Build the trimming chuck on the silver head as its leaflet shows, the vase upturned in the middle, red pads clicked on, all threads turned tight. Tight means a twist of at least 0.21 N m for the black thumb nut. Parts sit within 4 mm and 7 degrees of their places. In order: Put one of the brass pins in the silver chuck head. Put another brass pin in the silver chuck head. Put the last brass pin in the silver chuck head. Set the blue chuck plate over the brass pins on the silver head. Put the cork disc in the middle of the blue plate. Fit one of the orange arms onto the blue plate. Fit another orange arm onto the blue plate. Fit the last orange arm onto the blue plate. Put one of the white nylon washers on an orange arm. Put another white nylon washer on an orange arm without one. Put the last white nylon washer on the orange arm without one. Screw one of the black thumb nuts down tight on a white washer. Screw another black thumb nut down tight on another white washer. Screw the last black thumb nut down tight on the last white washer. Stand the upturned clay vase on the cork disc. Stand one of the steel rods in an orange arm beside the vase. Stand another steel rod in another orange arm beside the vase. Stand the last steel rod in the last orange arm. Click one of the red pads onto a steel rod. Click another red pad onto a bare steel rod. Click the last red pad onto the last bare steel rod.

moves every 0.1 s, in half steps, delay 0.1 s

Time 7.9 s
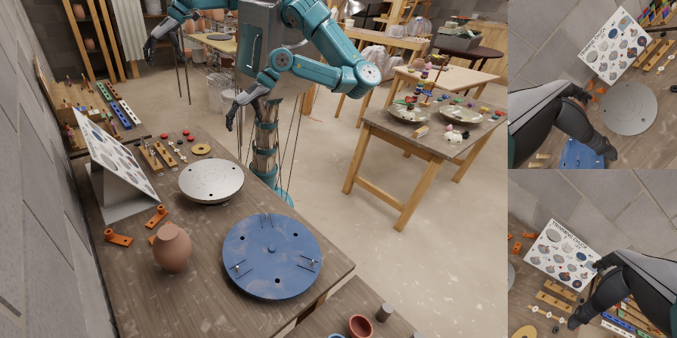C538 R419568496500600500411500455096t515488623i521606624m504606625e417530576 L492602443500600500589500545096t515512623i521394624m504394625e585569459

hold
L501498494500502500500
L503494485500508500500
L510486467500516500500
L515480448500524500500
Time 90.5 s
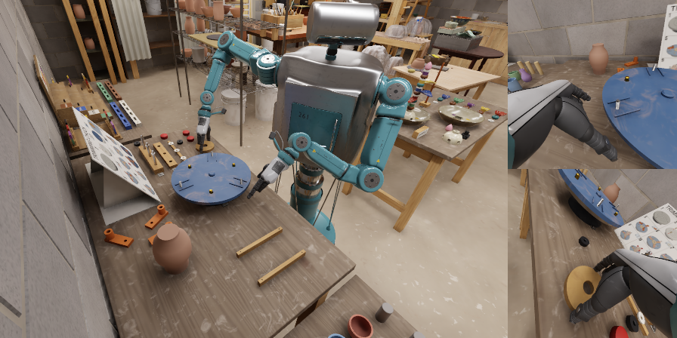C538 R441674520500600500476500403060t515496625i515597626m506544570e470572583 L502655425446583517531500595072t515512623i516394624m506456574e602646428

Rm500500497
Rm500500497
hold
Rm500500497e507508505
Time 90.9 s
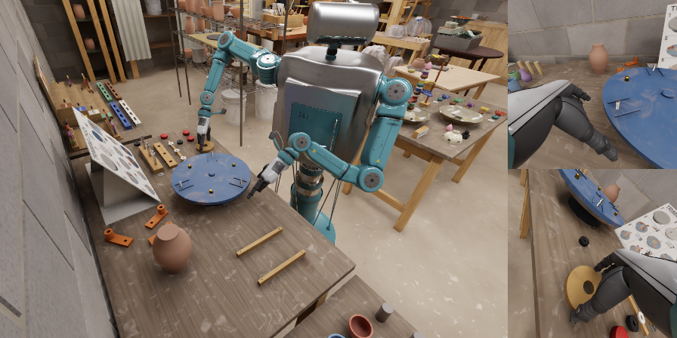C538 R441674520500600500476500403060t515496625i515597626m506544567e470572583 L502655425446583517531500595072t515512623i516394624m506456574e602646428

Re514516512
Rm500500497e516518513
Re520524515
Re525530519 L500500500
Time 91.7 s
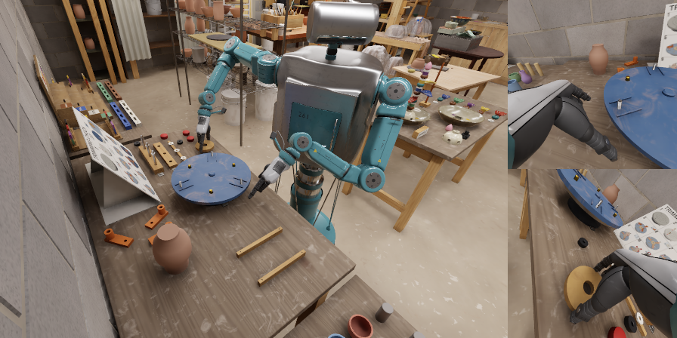C538 R441671519500600500476500403060t514495625i515597626m506545563e477578588 L505655424449584518533500594072t515512623i516394624m506456574e604645426

R511442459 L559490449493518485500
R516432439 L573486438492522481500
R519428427e477466480 L582486433490524477500e570456437
R520428418500500497500e479488486 L587486429488524479500
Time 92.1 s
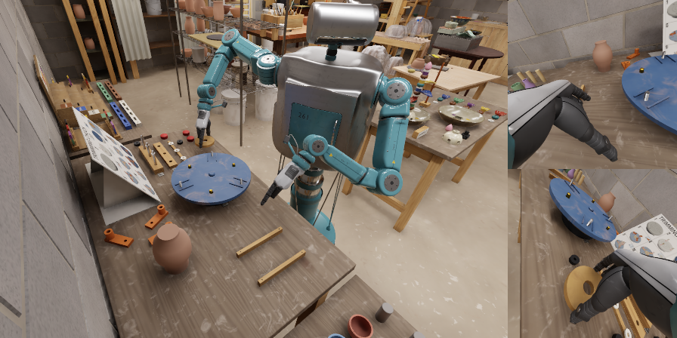C538 R444657507500600500477500403060t514495625i515597626m506545563e474568584 L520653411463591519547500588072t515512623i516394624m506456574e616639415

R521428417e476506486 L587486429488524479500
R521430417e470514481 L585486430488524479500
R520432416e461520472 L585486430486524478500
R520442413 L586486432484524480500
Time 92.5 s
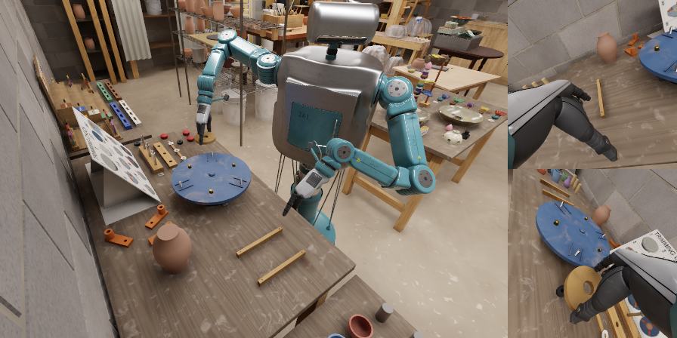C538 R449642490501600501477501403060t514495625i515597626m506545563e467571580 L539650396481597515562500579072t515512623i516394624m506456574e633628406

R524458410 L586486432484524482500
R525478406 L584488432485524484500
R525498402 L579492435485522484500
R524516397 L566498448486518486500
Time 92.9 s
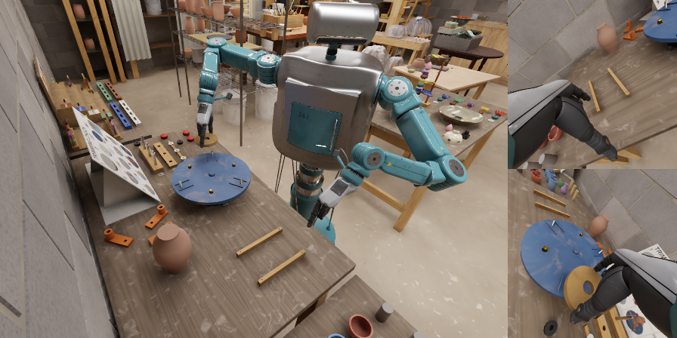C538 R454637470501600501476501403060t514495625i515597626m506545563e453577565 L557648382495600505574500567072t515512623i516394624m506456574e649617404

R526526398 L549506462490514490500
R528530399 L528510478493508495500
R525530406498498501500 L514510489
R519530421
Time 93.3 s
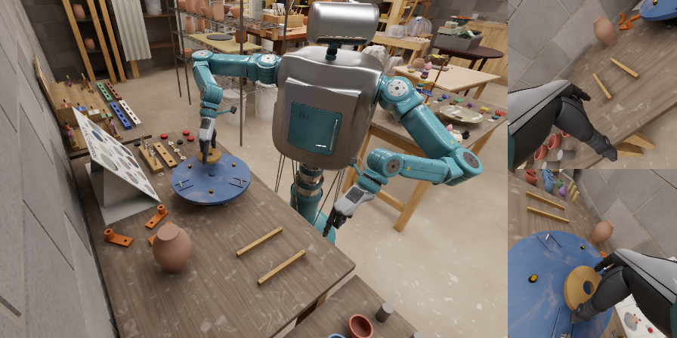C538 R459643449501600501477501403060t514495625i515597626m506545563e442586542 L564649376500600500579500562072t515512623i516394624m506456574e655614405

R514526443498500501500
R509518470
R503512488 L501500502500502500500
R501508494
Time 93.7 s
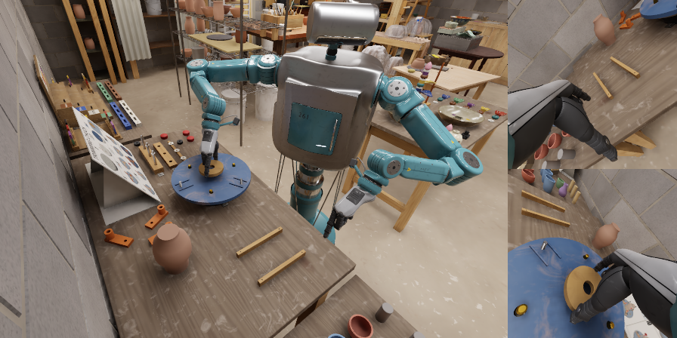C538 R461647441501600500477500403060t514495625i515597626m506545563e440590532 L564649376500600500579500561072t515512623i516394624m506456574e655614405

L500500500
R500502500
hold
hold
R500500500
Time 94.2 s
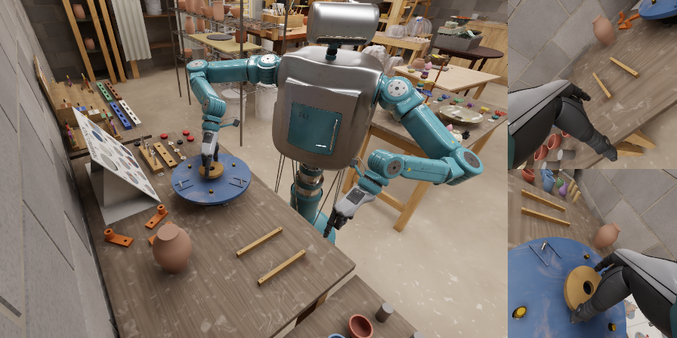C538 R461648440500600500477500403060t514495625i515597626m506545563e440591532 L564649376500600500579500561072t515512623i516394624m506456574e655614405

hold
Rt501510502
hold
R500502500
R500504500
R500508500
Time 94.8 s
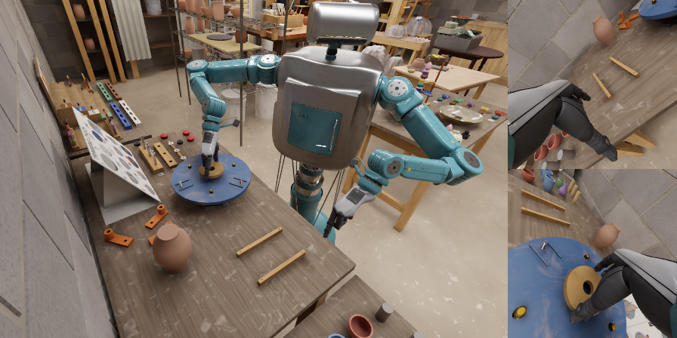C538 R461648440500600500477500403060t515495625i515597626m506545563e440591532 L564649376500600500579500561072t515512623i516394624m506456574e655614405

R501510502
R501510502
R500510500
R500510500
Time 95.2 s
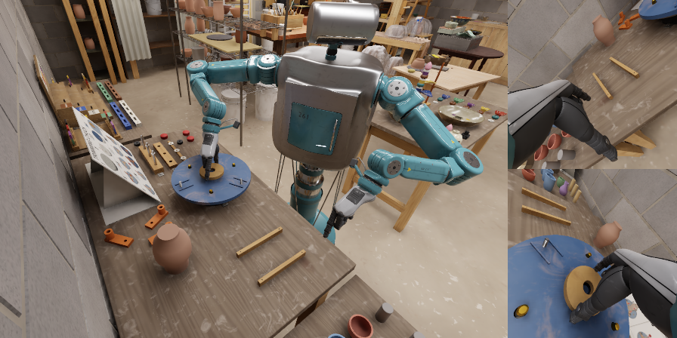C538 R461650440501600500477500403060t515495625i515597626m506545563e441592532 L564649376500600500579500561072t515512623i516394624m506456574e655614405

R500510500
R500508500
R500508500e499496498
R500508500
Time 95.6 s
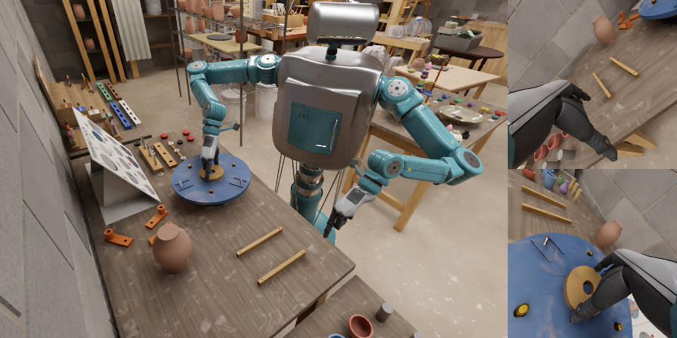C538 R461652441500600500477500403060t515495625i515597626m506545563e440592532 L564649376500600500579500561072t515512623i516394624m506456574e655614405

hold
R500504500
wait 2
Rt499509501i500491501
Rt500504501i500496501
Rt500499500i500501500
Ri500501500
Rt500499500i500501500
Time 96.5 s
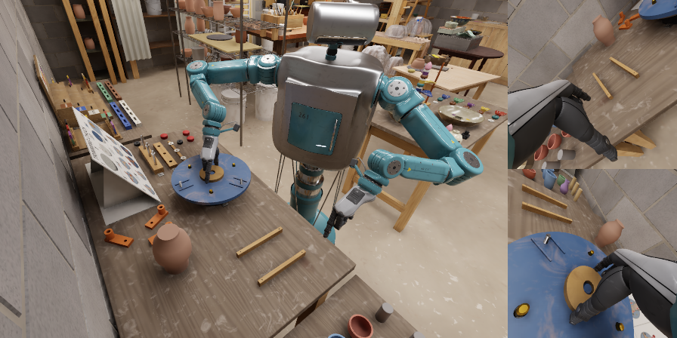C538 R461653440500600500477500403063t515493625i515598626m506545563e440592531 L564649376500600500579500561072t515512623i516394624m506456574e655614405

Rt500499500i500502500
Rt500498499i500503499
Rt500497499i500505498m500499505
Rt500497499i500504499m500498507
